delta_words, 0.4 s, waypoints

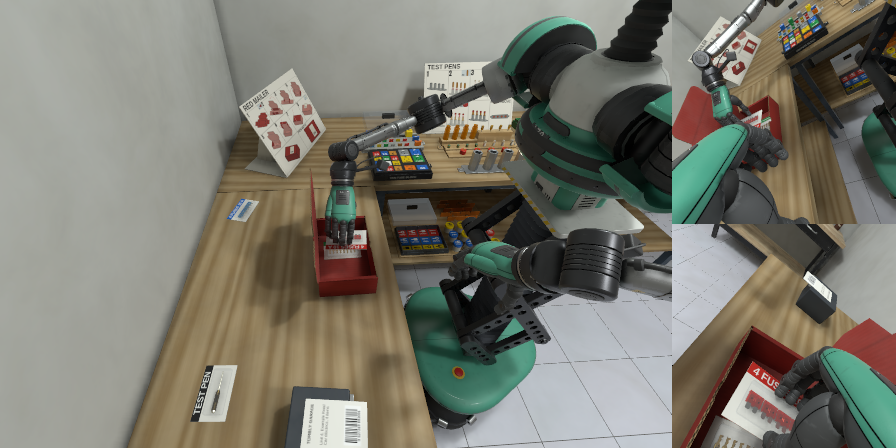R 24 607 588, 0 100 -1, -5 -1 -100, 35, tips 13 17 124, 21 67 125, 3 67 125, -13 65 122, -28 62 109. L 259 466 318, 1 100 0, 32 -1 -95, 65, tips 14 -7 124, 21 -86 125, 4 -87 125, -12 -87 122, -27 -89 109. Base. Camera 713, -1 69 72, 100 1 0

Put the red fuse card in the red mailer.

R left 2 down 1 near 43 ccw 6 close 15t501514498i500492498m500495498r500499499l500500500 L right 0 open 1t500500500i500500500m500500500r500500500l500500500 B500500500
